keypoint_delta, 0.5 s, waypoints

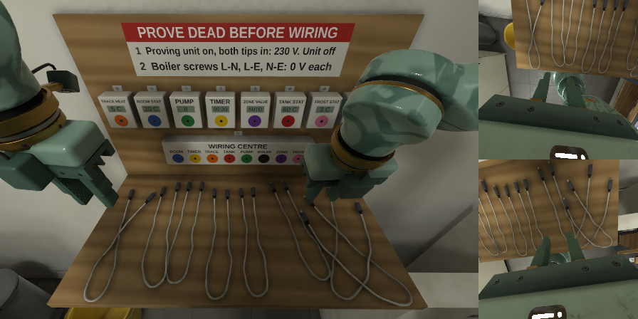R 151 282 247, -1 96 27, 100 0 6, 32. L -208 227 196, 3 99 13, 99 -2 -13, 31. Base. Head 0 39. Camera 592, 0 63 78, 100 0 0

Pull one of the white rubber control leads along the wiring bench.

R388617568497472563488473564 L500500499 B500500500 E501500
